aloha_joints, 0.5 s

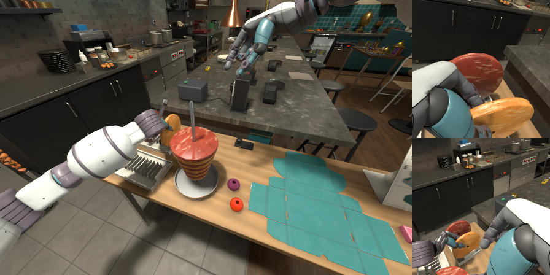R joints 152 50 -107 110 119 -44 41, 666 -27 502, -25 52 -82, 91 42 0, 30, tips 22 23 153, 22 93 154, 9 54 93. L joints 67 48 -44 113 17 -87 129, 810 279 153, 59 -33 -74, -36 -92 12, 12, tips 21 -40 153, 30 -72 155, 5 -73 154. Torso joints 432. Base. Head 6 41. Camera 223 9 623, 75 8 -66, 10 -99 0
[1.177, 0.833, -0.768, 1.976, 0.291, -1.512, 2.251, 0.10, 0.021, -0.040, 0.153, 0.030, -0.072, 0.155, 0.005, -0.073, 0.154, 2.648, 0.881, -1.862, 1.920, 2.084, -0.762, 0.722, 0.25, 0.022, 0.023, 0.153, 0.022, 0.093, 0.154, 0.009, 0.054, 0.093, 0.432, 0.000, 0.000, 0.000, 0.101, 0.720]

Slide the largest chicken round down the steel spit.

[1.301, 0.793, -0.785, 2.022, 0.244, -1.735, 2.237, 0.00, 0.024, -0.068, 0.142, 0.029, -0.052, 0.147, 0.006, -0.066, 0.151, 2.650, 0.881, -1.862, 1.922, 2.083, -0.762, 0.723, 0.25, 0.021, 0.023, 0.153, 0.022, 0.093, 0.155, 0.009, 0.054, 0.093, 0.431, 0.000, 0.000, 0.000, 0.103, 0.720]
